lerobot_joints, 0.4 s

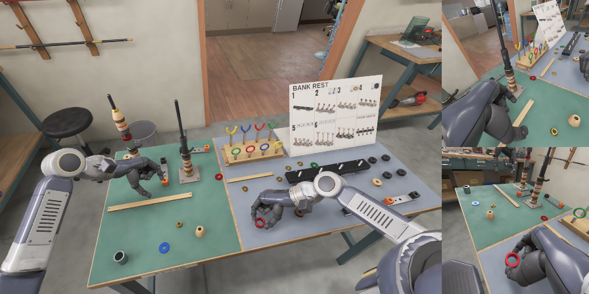R joints 88 60 -110 100 98 -54 -27, 362 -199 38, -29 36 -88, 78 63 0, 15, tips 15 26 125, 15 68 125, 6 44 74, -9 40 65, -21 39 59. L joints 43 42 -52 89 68 -81 -5, 500 109 131, -26 -39 -88, -82 57 -1, 33, tips 15 -13 125, 15 -80 126, 7 -44 74, -10 -40 66, -22 -39 59. Torso joints 590. Base. Head -12 45. Camera 113 -17 652, 69 -15 -71, -21 -98 0
{"right_j1.pos": 88.5, "right_j2.pos": 59.9, "right_j3.pos": -109.6, "right_j4.pos": 100.0, "right_j5.pos": 98.5, "right_j6.pos": -54.3, "right_j7.pos": -27.3, "right_grip.pos": 15, "right_thumb_x.pos": 15.3, "right_thumb_y.pos": 25.9, "right_thumb_z.pos": 124.5, "right_index_x.pos": 15.4, "right_index_y.pos": 67.8, "right_index_z.pos": 125.3, "right_middle_x.pos": 6.4, "right_middle_y.pos": 43.7, "right_middle_z.pos": 73.5, "right_ring_x.pos": -9.5, "right_ring_y.pos": 40.3, "right_ring_z.pos": 65.4, "right_little_x.pos": -21.5, "right_little_y.pos": 39.2, "right_little_z.pos": 58.9, "left_j1.pos": 43.0, "left_j2.pos": 41.6, "left_j3.pos": -52.3, "left_j4.pos": 88.6, "left_j5.pos": 68.2, "left_j6.pos": -81.3, "left_j7.pos": -4.7, "left_grip.pos": 35, "left_thumb_x.pos": 15.0, "left_thumb_y.pos": -13.4, "left_thumb_z.pos": 124.6, "left_index_x.pos": 14.9, "left_index_y.pos": -79.8, "left_index_z.pos": 125.5, "left_middle_x.pos": 6.7, "left_middle_y.pos": -43.7, "left_middle_z.pos": 74.2, "left_ring_x.pos": -9.9, "left_ring_y.pos": -40.1, "left_ring_z.pos": 65.5, "left_little_x.pos": -21.6, "left_little_y.pos": -38.9, "left_little_z.pos": 59.1, "t1.pos": 590.2, "forward.pos": 0.0, "left.pos": 0.0, "turn_left.pos": 0.0, "pan.pos": -11.9, "tilt.pos": 45.1}

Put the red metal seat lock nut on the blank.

{"right_j1.pos": 80.4, "right_j2.pos": 68.8, "right_j3.pos": -99.3, "right_j4.pos": 106.8, "right_j5.pos": 98.1, "right_j6.pos": -52.1, "right_j7.pos": -5.1, "right_grip.pos": 0, "right_thumb_x.pos": 15.2, "right_thumb_y.pos": 31.2, "right_thumb_z.pos": 122.8, "right_index_x.pos": 15.8, "right_index_y.pos": 62.4, "right_index_z.pos": 123.5, "right_middle_x.pos": 6.4, "right_middle_y.pos": 43.8, "right_middle_z.pos": 68.9, "right_ring_x.pos": -9.4, "right_ring_y.pos": 40.3, "right_ring_z.pos": 60.8, "right_little_x.pos": -20.4, "right_little_y.pos": 40.1, "right_little_z.pos": 55.6, "left_j1.pos": 59.5, "left_j2.pos": 32.4, "left_j3.pos": -55.2, "left_j4.pos": 96.3, "left_j5.pos": 70.2, "left_j6.pos": -92.6, "left_j7.pos": -17.5, "left_grip.pos": 35, "left_thumb_x.pos": 14.9, "left_thumb_y.pos": -12.6, "left_thumb_z.pos": 124.5, "left_index_x.pos": 14.9, "left_index_y.pos": -79.8, "left_index_z.pos": 125.5, "left_middle_x.pos": 6.7, "left_middle_y.pos": -43.7, "left_middle_z.pos": 74.4, "left_ring_x.pos": -9.9, "left_ring_y.pos": -40.1, "left_ring_z.pos": 65.9, "left_little_x.pos": -20.8, "left_little_y.pos": -39.5, "left_little_z.pos": 59.1, "t1.pos": 588.8, "forward.pos": 0.0, "left.pos": 0.1, "turn_left.pos": 0.0, "pan.pos": -11.9, "tilt.pos": 45.1}
